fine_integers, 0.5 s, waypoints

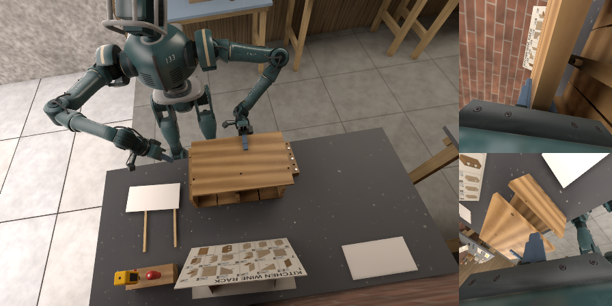R 499 0 265, 3 50 -87, -54 -72 -43, 0. L 456 319 180, 100 -5 0, 0 -1 -100, 16. Base. Camera 976 253 1105, -49 -1 -87, 13 99 -8
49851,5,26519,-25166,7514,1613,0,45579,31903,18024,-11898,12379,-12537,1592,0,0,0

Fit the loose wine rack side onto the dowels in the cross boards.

49769,-2,26575,-25166,7511,1599,0,45546,31891,18389,-11768,12084,-12770,0,-18,-1632,0
